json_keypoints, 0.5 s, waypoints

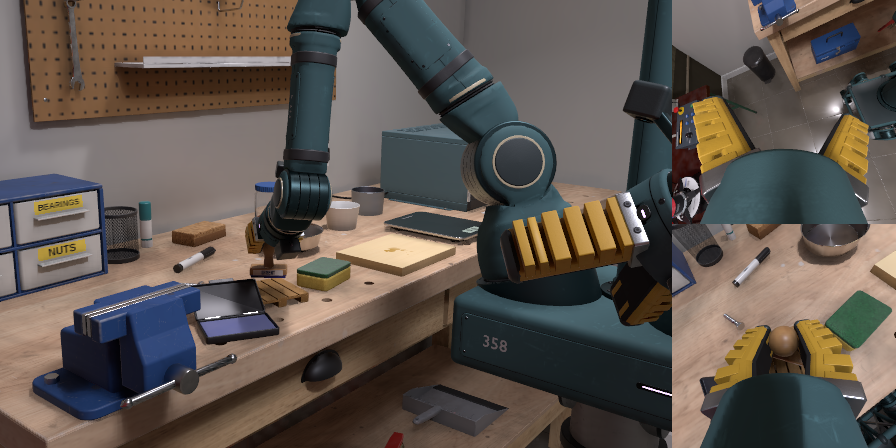R 168 -545 100, -39 -73 -57, -88 47 0, 23. L 534 96 261, 1 -78 -63, -86 31 -41, 87. Camera 997 264 417, -76 -61 -24, -63 78 2
{"right": {"points": [214.4, -458.0, 167.7, 187.1, -555.6, 100.0, 148.9, -535.2, 99.8]}, "left": {"points": [532.9, 189.4, 336.0, 488.5, 112.5, 239.2, 580.3, 79.1, 282.7]}}

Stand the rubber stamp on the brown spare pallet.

{"right": {"points": [216.6, -457.3, 149.2, 180.5, -550.3, 81.5, 160.0, -539.3, 81.4]}, "left": {"points": [533.0, 189.3, 335.9, 488.6, 112.4, 239.1, 580.5, 79.0, 282.6]}}
